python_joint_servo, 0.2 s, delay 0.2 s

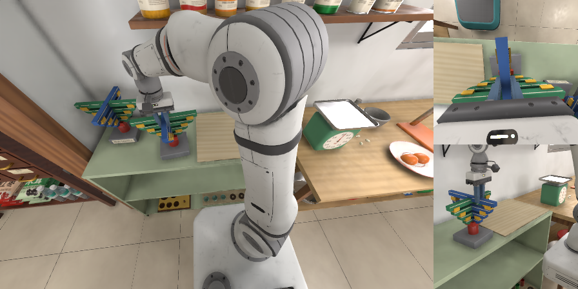R joints -39 12 99 -1 67 32, 439 302 216, 3 0 -100, -14 99 0, 19. Torso joints 385. Base. Camera -1 142 610, 62 -7 -78, -11 -99 0
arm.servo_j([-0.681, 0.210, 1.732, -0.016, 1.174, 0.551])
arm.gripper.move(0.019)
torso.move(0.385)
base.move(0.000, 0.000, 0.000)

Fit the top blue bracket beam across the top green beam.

arm.servo_j([-0.681, 0.212, 1.751, -0.017, 1.152, 0.551])
arm.gripper.move(0.000)
